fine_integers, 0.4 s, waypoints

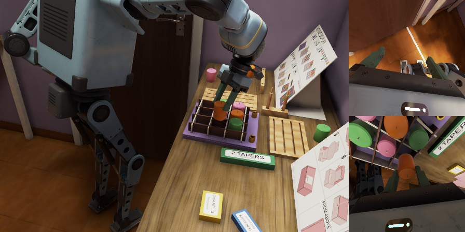R 135 -532 933, -36 12 -92, -28 -96 -1, 45. L 138 196 638, 52 -16 -84, -18 -98 7, 110. Base. Camera -601 -1012 1447, 60 57 -55, 70 -71 3
13547,-53153,93330,-29858,4294,5922,4456,13773,19552,63761,28911,-2361,8395,11000,0,0,0

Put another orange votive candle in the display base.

13540,-53239,90492,-30060,4369,5780,3472,13857,19611,63782,28903,-2366,8353,11000,2,-2,-3
